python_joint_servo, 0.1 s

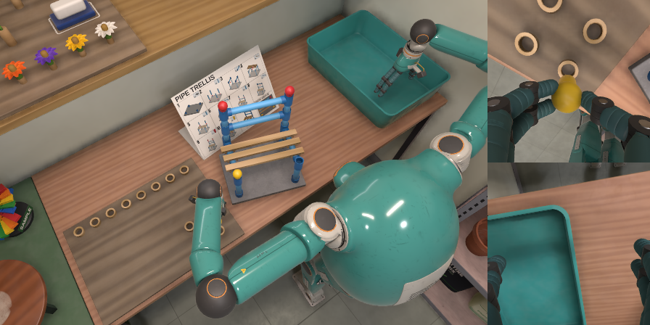R joints 89 96 -52 116 112 -102 -45, 375 -342 1098, 0 0 -100, 0 100 0, 126, tips 0 -75 146, 12 74 147, -12 74 147. L joints 110 125 -108 132 -84 76 -27, 269 446 952, -1 1 -100, 60 -80 -1, 21, tips 0 19 144, 12 -18 146, -12 -20 146. Torso joints 465. Base. Camera -145 527 2093, 44 -20 -88, -47 -88 -3
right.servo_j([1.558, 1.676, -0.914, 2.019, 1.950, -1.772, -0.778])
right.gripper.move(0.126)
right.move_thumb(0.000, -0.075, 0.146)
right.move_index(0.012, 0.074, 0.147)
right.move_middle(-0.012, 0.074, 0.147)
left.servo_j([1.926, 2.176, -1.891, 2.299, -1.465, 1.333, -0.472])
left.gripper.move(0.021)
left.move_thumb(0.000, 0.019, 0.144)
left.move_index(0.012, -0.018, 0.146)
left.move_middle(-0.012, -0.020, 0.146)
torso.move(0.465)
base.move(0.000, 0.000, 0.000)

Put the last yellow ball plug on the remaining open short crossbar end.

left.servo_j([1.966, 2.201, -1.768, 2.283, -1.368, 1.473, -0.491])
left.gripper.move(0.006)
left.move_thumb(0.000, -0.003, 0.134)
left.move_index(0.012, 0.000, 0.139)
left.move_middle(-0.012, 0.000, 0.139)
